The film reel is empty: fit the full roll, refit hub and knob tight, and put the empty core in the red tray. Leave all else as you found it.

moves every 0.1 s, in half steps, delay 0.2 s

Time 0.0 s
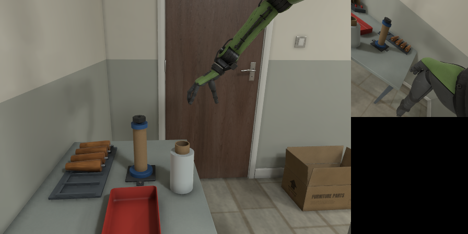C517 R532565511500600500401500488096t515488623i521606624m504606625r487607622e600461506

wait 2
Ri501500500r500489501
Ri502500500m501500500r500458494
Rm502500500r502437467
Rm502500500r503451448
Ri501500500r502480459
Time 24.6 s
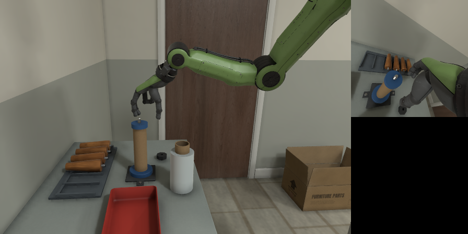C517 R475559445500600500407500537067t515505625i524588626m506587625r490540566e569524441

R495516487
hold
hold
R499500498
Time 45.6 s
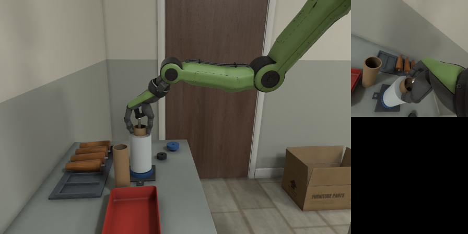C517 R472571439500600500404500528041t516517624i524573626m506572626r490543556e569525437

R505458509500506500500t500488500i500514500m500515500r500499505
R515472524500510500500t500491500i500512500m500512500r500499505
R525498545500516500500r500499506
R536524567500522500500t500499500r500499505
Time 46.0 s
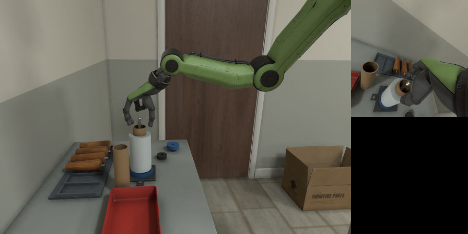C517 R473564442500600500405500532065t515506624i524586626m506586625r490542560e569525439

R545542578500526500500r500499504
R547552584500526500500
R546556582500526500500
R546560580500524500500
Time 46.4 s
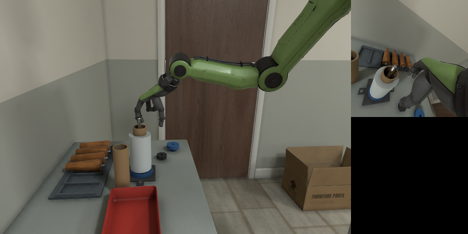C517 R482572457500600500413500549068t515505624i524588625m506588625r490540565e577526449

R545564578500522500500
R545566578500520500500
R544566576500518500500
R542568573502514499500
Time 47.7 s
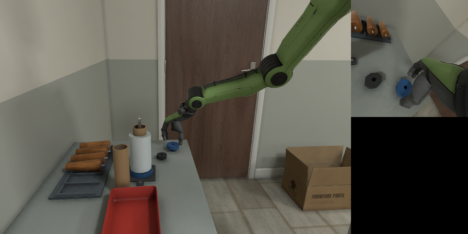C517 R499601488500600500427500568068t515505624i524588625m506588625r490540566e585525459

R500520500500496500500
R501526497500494500500i500495500m500495500
R499522498t500505500i500495500m500495500
R500516500500496500500i500495500m500495500
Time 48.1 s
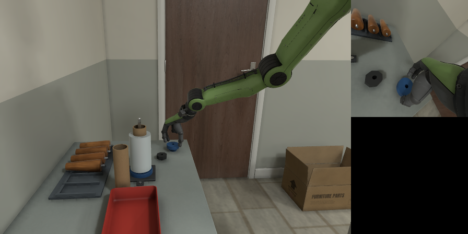C517 R499604488500600500425500566057t515511624i524583625m506583625r490540566e583525458

R500508500t500504500i500495500m500495500
Rt499504500i500495500m500495500
Rt500501500i500499500m501500500
Rt500506500i500499500m500499500r500500499
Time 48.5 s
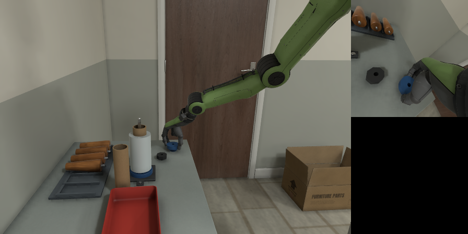C517 R499606488500600500424500565049t515514624i524578626m506577625r490540566e582525457

Rt501511499i499497499m500497499r500500497
Rt501512498i499495499m500495498
Rr500500497
Rt501511499i500492500m500493499r500500497
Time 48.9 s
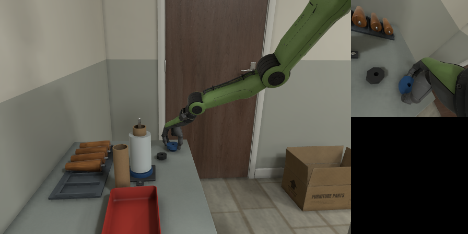C517 R499606488500600500424500565047t515516624i524578625m506578625r490540563e582525457

R500500500
R500496500i499493499m500494499r500500497
R499476498500504500500t501511499i499495499m500495499
R497450495500510500500t501510499i499496499m500496499r500501497
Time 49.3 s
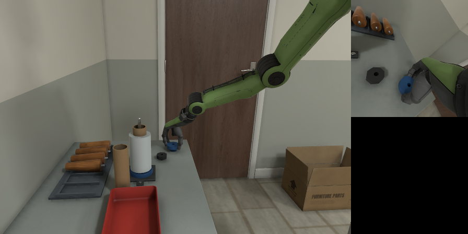C517 R499606488500600500424500565047t515515624i524577626m506577625r490540560e582525457

R492426484500512500500t501509499
R485410472500510500500
R477406460500504500500r500501499
R472410449500498500500m500497499r500502499
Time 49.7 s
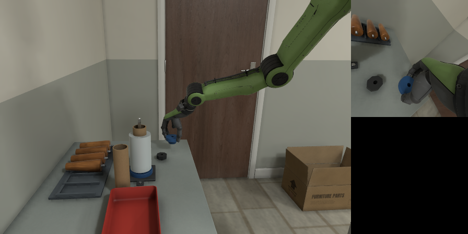C517 R497592485500600500429500570047t516515625i524577625m506577625r490541557e587525460

R468414442500492500500t500508499
R465418437500488500500
R462422434500484500500
R461426432500482500500i500496500r500500501
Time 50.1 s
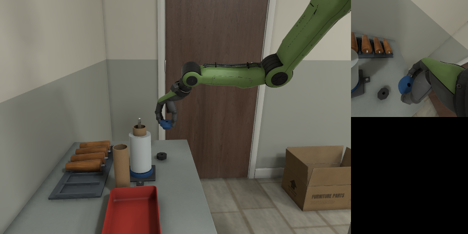C517 R491573473500600500426500567048t516515624i524577625m506577625r490543556e584525458

R458430427500478500500
R456434424500476500500
R457440421499474498500
R456446419500472500500
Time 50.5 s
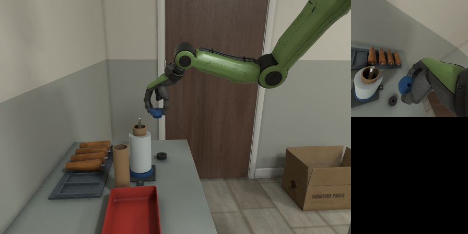C517 R482558458500600500416500555048t515515624i524577626m506577625r490543557e576524451

R455462422500470500500
R462482430500472500500
R473506451500480500500
R486522473498490501500
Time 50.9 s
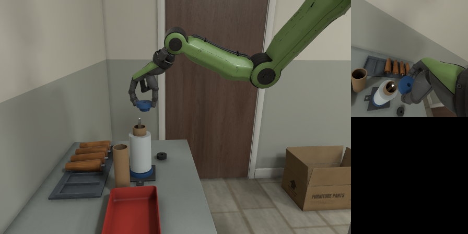C517 R473550442500600500407500536048t515515624i524577626m506577625r490543557e567523441

R495520489498496501500
hold
hold
hold
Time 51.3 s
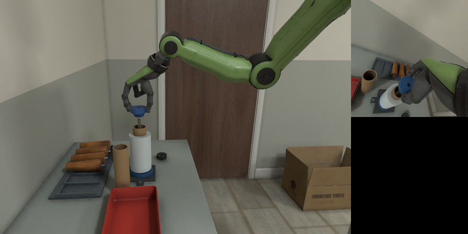C517 R471553439500600500405500531048t515515624i524577626m506577625r490543557e566523438

R502502499
R500506500
R501512502
R500516500500498500500
R502520499
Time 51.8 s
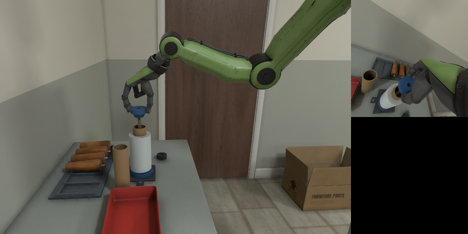C517 R471554439500600500405500531048t515515624i524577626m506577625r490543557e566523438

R502522499
R500532500500498500500
R500542500
R500536500500498500500
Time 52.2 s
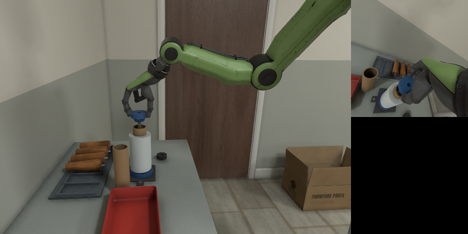C517 R471558439500600500405500531048t515515624i524577626m506577625r490543557e567524438

R500524500
R500514500501498502500
R502508499
hold
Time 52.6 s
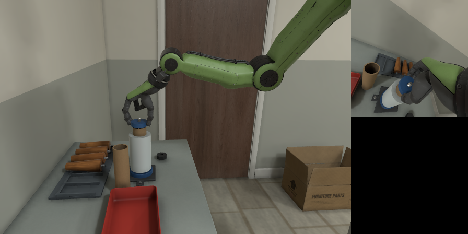C517 R471565439500600500404500529048t515515624i524577626m506577625r490543557e568524438

hold
Rt502508499
hold
Rt501506500i499497500m500497500
R500500500t500502500i500499500m500499500
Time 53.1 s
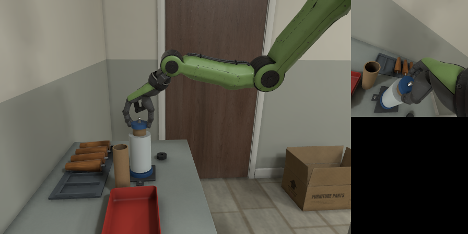C517 R472566439500600500404500529048t515515624i524577626m506577625r490543557e569525438

R500498500t499499500i500501500m500501500
R500496500t500498500i500502500m500502500
R500490500t500497500i500503500m500503500
R501472502500502500500t500496500i500504500m500504500
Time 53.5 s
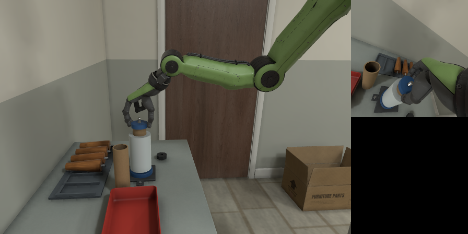C517 R472565439500600500404500529051t515513624i524579626m506579625r490543557e569525438

R504460507500506500500t500496500i500505500m500505500r500498504
R513468525500512500500r500499505
R525490545499518498500r500499505
R538524566499524498500r500499505
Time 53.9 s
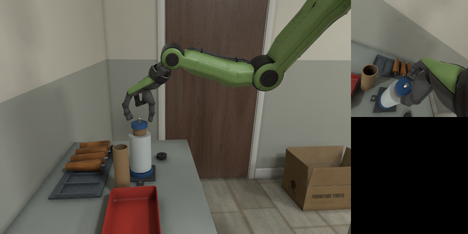C517 R473559441499600500406500533060t515509624i524584626m506584625r490542560e569524440

R543552575500524500500
R542572573500520500500r500499503
R537582564500516500500
R530592554500510500500
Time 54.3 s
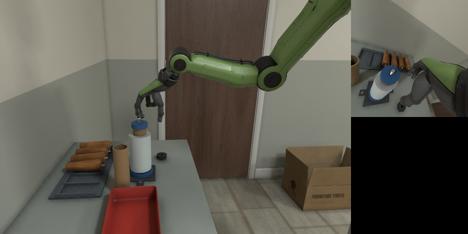C517 R481568456500600500412500548061t515509624i524585626m506585625r490540565e577526448

R525600545
R520602535500498500500
R515598524500494500500
R507580514500492500500
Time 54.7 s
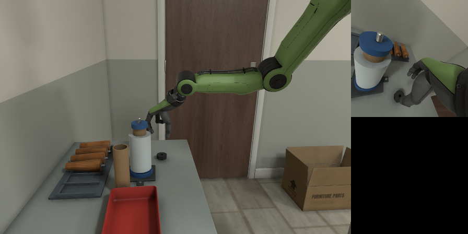C517 R487590466500600500414500551061t515509624i524585626m506585625r490540566e581527450

R504558507501494502500
R501530502
R500510500500498500500
R500498500
